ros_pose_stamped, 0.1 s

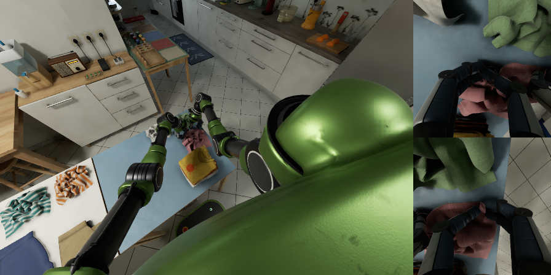R 619 -323 834, 0 0 -100, 6 -100 0, 7, tips 0 -11 141, 12 13 144, -12 12 144. L 606 -205 843, 0 0 -100, 11 -99 0, 0, tips 0 6 143, 12 -6 145, -12 -6 145. Base. Camera 92 -42 1649, 43 -30 -85, -58 -82 0
right_pose: {position: {x: 0.6185, y: -0.3226, z: 0.8336}, orientation: {x: -1.000, y: -0.029, z: 0.000, w: 0.001}}
right_gripper: {position: 0.0065}
right_thumb: {thumb_x: 0.0000, thumb_y: -0.0111, thumb_z: 0.1411}
right_index: {index_x: 0.0115, index_y: 0.0127, index_z: 0.1436}
right_middle: {middle_x: -0.0115, middle_y: 0.0122, middle_z: 0.1436}
left_pose: {position: {x: 0.6057, y: -0.2045, z: 0.8426}, orientation: {x: 0.998, y: 0.056, z: -0.002, w: 0.002}}
left_gripper: {position: 0.0000}
left_thumb: {thumb_x: 0.0000, thumb_y: 0.0063, thumb_z: 0.1428}
left_index: {index_x: 0.0115, index_y: -0.0064, index_z: 0.1450}
left_middle: {middle_x: -0.0115, middle_y: -0.0061, middle_z: 0.1448}
base: {forward: 0.0000, left: 0.0000, turn_left: 0.000}

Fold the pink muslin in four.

right_pose: {position: {x: 0.6180, y: -0.3201, z: 0.8334}, orientation: {x: -1.000, y: -0.029, z: 0.000, w: 0.001}}
right_gripper: {position: 0.0000}
right_thumb: {thumb_x: 0.0000, thumb_y: -0.0085, thumb_z: 0.1414}
right_index: {index_x: 0.0115, index_y: 0.0089, index_z: 0.1436}
right_middle: {middle_x: -0.0115, middle_y: 0.0083, middle_z: 0.1437}
left_pose: {position: {x: 0.6071, y: -0.2008, z: 0.8482}, orientation: {x: 0.998, y: 0.056, z: -0.002, w: 0.001}}
left_gripper: {position: 0.0003}
left_thumb: {thumb_x: 0.0000, thumb_y: 0.0001, thumb_z: 0.1401}
left_index: {index_x: 0.0115, index_y: 0.0003, index_z: 0.1421}
left_middle: {middle_x: -0.0115, middle_y: -0.0007, middle_z: 0.1426}
base: {forward: 0.0001, left: -0.0001, turn_left: 0.000}
